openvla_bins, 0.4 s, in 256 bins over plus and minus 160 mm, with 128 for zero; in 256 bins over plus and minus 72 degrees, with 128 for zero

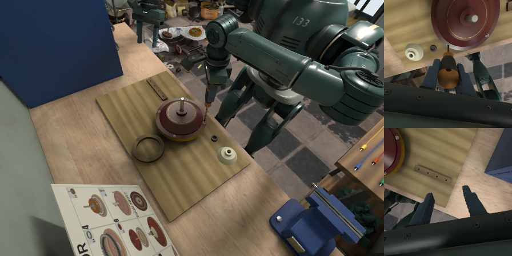R -180 -344 800, -19 80 57, -94 -32 14, 54. L 58 -109 640, -6 56 82, -9 -83 56, 30. Base. Camera 667, 8 -57 -82

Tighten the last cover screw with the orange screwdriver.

128 128 128 128 128 128 125 128 128 128 122 173 193 44 128 128 128
